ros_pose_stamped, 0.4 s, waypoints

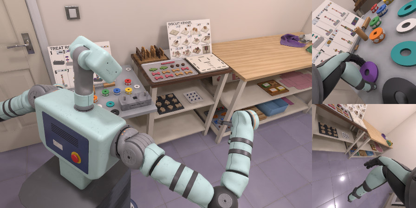R 430 -499 268, 0 0 -100, 100 0 0, 81, tips 13 -10 103, 18 89 104, 3 90 105. L 332 463 12, 0 1 -100, -92 -39 -1, 61, tips 13 -4 104, 20 -78 105, 6 -78 105. Base. Camera -288 -478 942, 67 35 -65, 52 -85 8
right_pose: {position: {x: 0.4296, y: -0.4988, z: 0.2676}, orientation: {x: -0.707, y: -0.707, z: 0.000, w: 0.001}}
right_gripper: {position: 0.0806}
right_thumb: {thumb_x: 0.0126, thumb_y: -0.0104, thumb_z: 0.1033}
right_index: {index_x: 0.0178, index_y: 0.0890, index_z: 0.1043}
right_middle: {middle_x: 0.0034, middle_y: 0.0896, middle_z: 0.1053}
left_pose: {position: {x: 0.3321, y: 0.4634, z: 0.0115}, orientation: {x: -0.832, y: 0.554, z: 0.000, w: 0.004}}
left_gripper: {position: 0.0610}
left_thumb: {thumb_x: 0.0127, thumb_y: -0.0041, thumb_z: 0.1042}
left_index: {index_x: 0.0199, index_y: -0.0775, index_z: 0.1053}
left_middle: {middle_x: 0.0056, middle_y: -0.0779, middle_z: 0.1048}
base: {forward: 0.0000, left: 0.0000, turn_left: 0.000}

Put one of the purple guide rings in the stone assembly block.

right_pose: {position: {x: 0.4299, y: -0.4984, z: 0.2677}, orientation: {x: -0.707, y: -0.707, z: 0.000, w: 0.002}}
right_thumb: {thumb_x: 0.0126, thumb_y: -0.0103, thumb_z: 0.1033}
left_pose: {position: {x: 0.3321, y: 0.4631, z: 0.0163}, orientation: {x: -0.832, y: 0.554, z: 0.000, w: 0.003}}
left_gripper: {position: 0.0454}
left_thumb: {thumb_x: 0.0136, thumb_y: -0.0101, thumb_z: 0.1042}
left_index: {index_x: 0.0201, index_y: -0.0748, index_z: 0.1051}
left_middle: {middle_x: 0.0056, middle_y: -0.0744, middle_z: 0.1048}
